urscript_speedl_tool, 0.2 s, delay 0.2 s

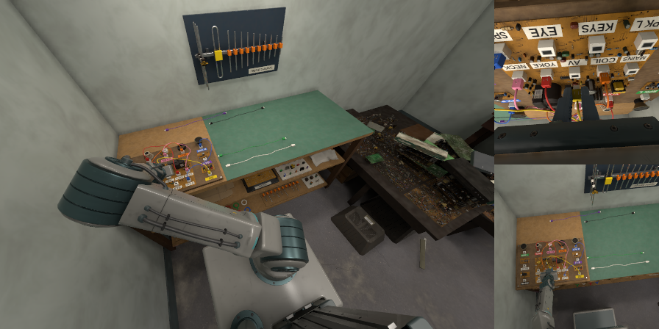R -407 668 473, -24 79 57, -92 0 -39, 13. Base. Camera 744, 0 78 62, 100 0 0

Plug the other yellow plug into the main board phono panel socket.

speedl(in_tool([0.001, 0.000, 0.002, 0.00, 0.00, 0.00]), a=5)
rq_move(255)
set_base([0.000, 0.000, 0.00])
